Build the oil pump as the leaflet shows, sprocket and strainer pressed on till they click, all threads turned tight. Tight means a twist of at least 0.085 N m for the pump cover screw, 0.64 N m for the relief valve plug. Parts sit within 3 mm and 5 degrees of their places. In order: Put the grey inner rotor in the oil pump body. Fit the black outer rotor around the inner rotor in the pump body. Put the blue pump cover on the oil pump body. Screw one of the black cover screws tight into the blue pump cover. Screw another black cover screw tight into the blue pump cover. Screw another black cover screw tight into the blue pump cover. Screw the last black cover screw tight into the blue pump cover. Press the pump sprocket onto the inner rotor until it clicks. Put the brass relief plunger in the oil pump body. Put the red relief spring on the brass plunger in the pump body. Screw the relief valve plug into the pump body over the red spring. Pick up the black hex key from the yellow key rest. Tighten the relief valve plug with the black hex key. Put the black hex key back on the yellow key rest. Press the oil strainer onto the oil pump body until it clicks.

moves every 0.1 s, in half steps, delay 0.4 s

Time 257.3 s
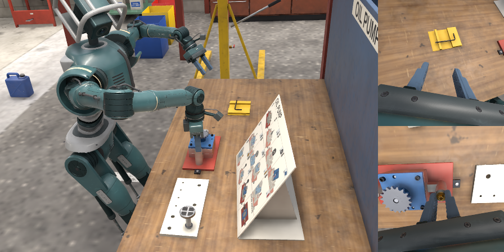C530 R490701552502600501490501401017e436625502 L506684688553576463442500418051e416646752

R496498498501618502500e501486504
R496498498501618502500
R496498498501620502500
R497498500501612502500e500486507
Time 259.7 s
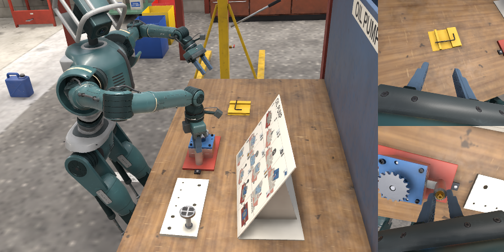C530 R490701552501600501538501408024e436626502 L506684688553576463442500418051e416646752

R500500500499384498500
R500500500499384498500
R500500500499382498500e499504498
R500500500498382501500
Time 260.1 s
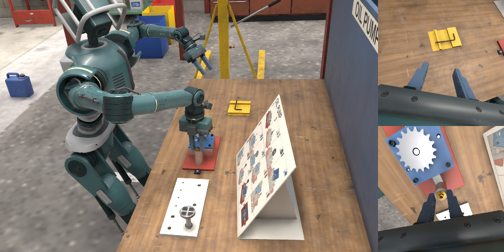C530 R490701552501600502596499472024e436627501 L506684688553576463442500418051e416646752

R500500500498384501500
R500502500500384500500
R500500500499384498500e499502498
R500500500499400498476
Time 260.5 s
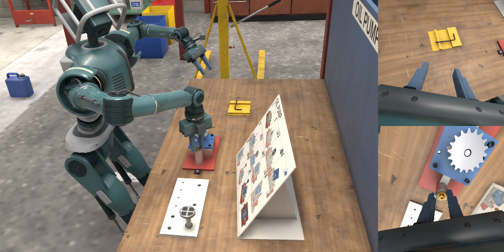C530 R490701552502600501582498557024e436629501 L506684688553576463442500418051e416646752

R500500500500482500500
R500500500501568502500
R500500497501610502500e502494503
R500500497500620500500
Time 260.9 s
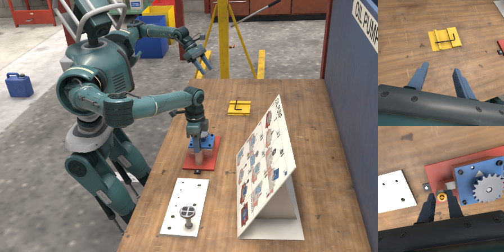C530 R490701552501600501510499599024e436631500 L506684688553576463442500418051e416646752

R500500497500618500500e498490501
R499500496500620500500
R499500496501620502500
R498500494501618502500e498490501
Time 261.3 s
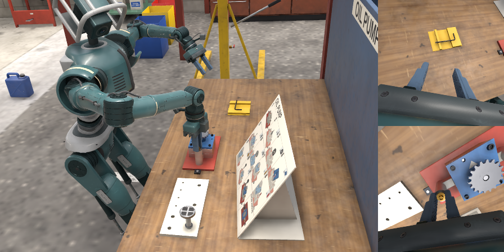C530 R490701553501600502555498584017e436630501 L506684688553576463442500418051e416646752

R498500494498620501500
R498500494498620501500
R497500495500620503500
R495500493500618503500e500488503
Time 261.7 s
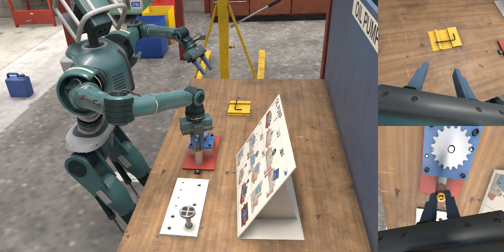C530 R490701553501600502599498510017e436629501 L506684688553576463442500418051e416646752

R495500493500620503500e501484504
R494500495500622503500e500488503
R495500496501620504500e500488503
R495500496502620503500
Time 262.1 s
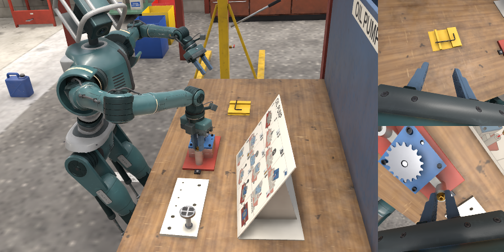C530 R491701553502600502571500430017e436628501 L506684688553576463442500418051e416646752

R493500497501618502500
R493500497501620502500
R494500499502620503500e501488504
R494500499502620503500
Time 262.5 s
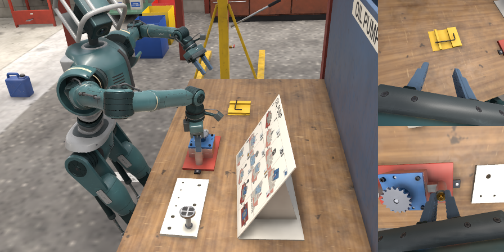C530 R491701552502600501490501401017e436625502 L506684688553576463442500418051e416646752

R494500499501620502500
R496498501501620502500e502488506
R497498500501618502500
R497498500501612502500
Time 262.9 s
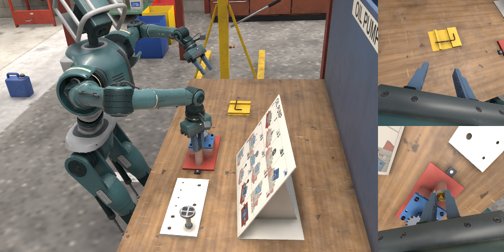C530 R490701552502600501416502445017e436623503 L506684688553576463442500418051e416646752

R497498500501570502500
hold
hold
hold
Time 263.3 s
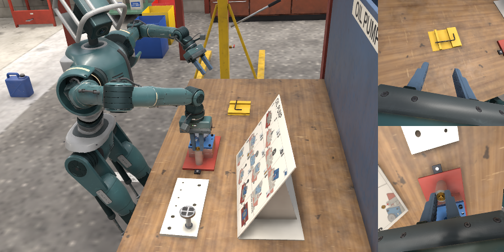C530 R490701552502600501405501530017e437621504 L506684688553576463442500418051e416646752

R499498498500456500510e500500500
R500498500500410500507
R497498500500394500500
R500500500500392500500
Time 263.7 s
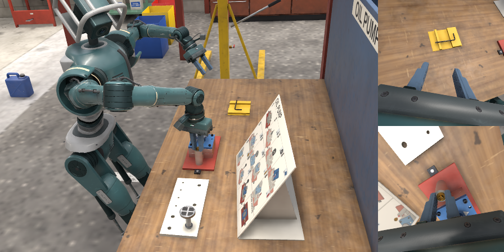C530 R490701552502600501413501549017e437620504 L506684688553576463442500418051e416646752

R500502500498392501500e502506499
R500500500497392500500
R500500500499394498500
R500500500500394500500
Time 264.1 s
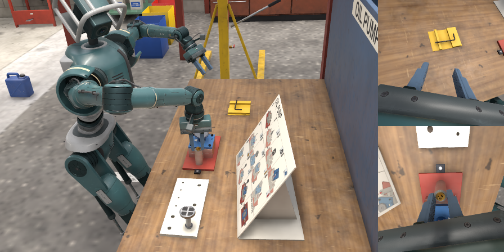C530 R490701552501600501401502488024e436622503 L506684688553576463442500418051e416646752

R500500500500394500500
R500500500500392500500e499504498
R500502500499392498500
R500500500499392498500
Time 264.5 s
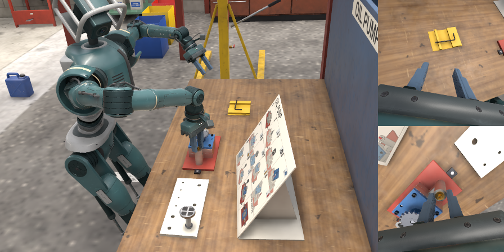C530 R490701552501600501442502419024e436624503 L506684688553576463442500418051e416646752

R500500500500394500500
R501500502500392500500e499502498
R500500500499392498500
R500500500499394498500
